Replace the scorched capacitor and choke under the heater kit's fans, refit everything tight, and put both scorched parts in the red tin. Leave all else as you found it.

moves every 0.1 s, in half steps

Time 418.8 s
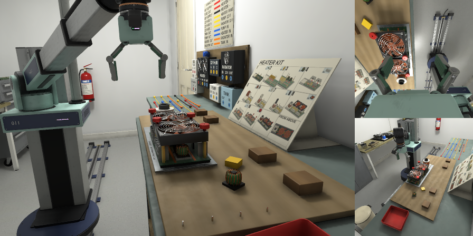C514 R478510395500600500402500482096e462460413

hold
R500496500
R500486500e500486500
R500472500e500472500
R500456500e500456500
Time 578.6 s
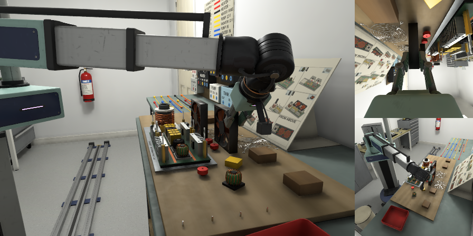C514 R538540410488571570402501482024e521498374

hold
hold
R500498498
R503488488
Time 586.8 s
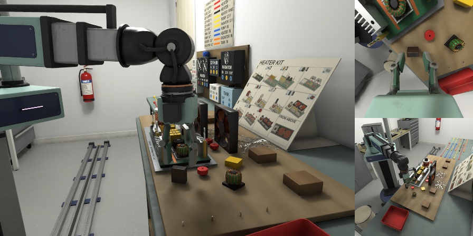C514 R500550374501600500594499467043e476491379

R574464541494432492503
R594480552492406494500
R599496558492390498500
R595514558492380500500
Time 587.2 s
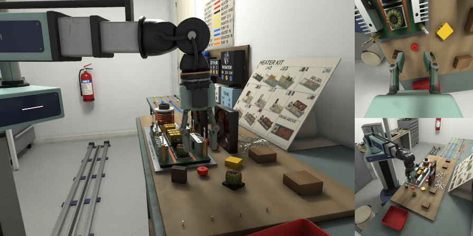C514 R514545382505600498599495512046e486488386

R590526554492384502500
R580528546492396504500
R570524537492414504500
R557518527494434502500
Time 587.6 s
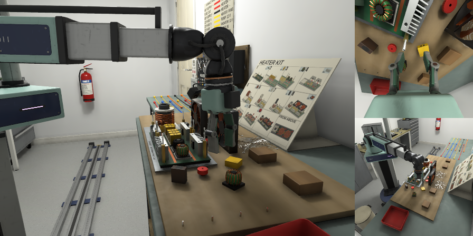C514 R526549389505600496579498562046e499491393

R543512520496454500500
R526506511498474500500
R514502505500488500500
hold
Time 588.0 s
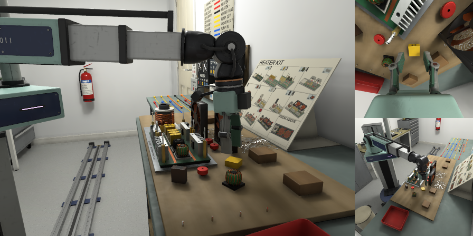C514 R533551392506600495560500580046e504492396

hold
hold
R502516500
R502534498
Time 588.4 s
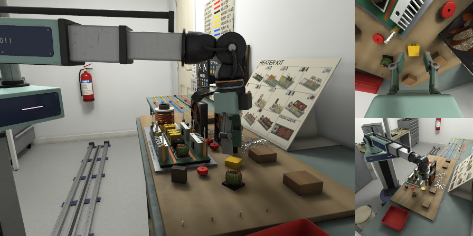C514 R533551392506600496560500580046e505493395

R504550498500502500500
R504552496
R502540498
R502526498
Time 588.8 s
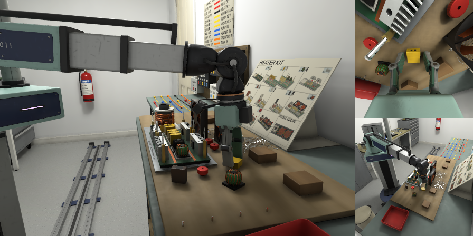C514 R533559392506600496561500580046e505499395

hold
R500504500
hold
R500500500500500500473
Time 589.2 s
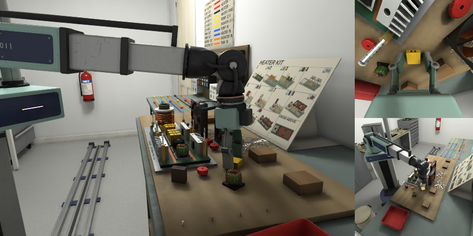C514 R533560392506600496561500579046e506500395

hold
R500500500
hold
hold
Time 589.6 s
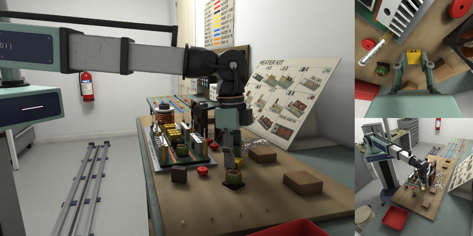C514 R533560392506600496561500579030e506500395

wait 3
R500486500506504498500
R496472500514510497500
R480448493538528492500
R461430484565546487500
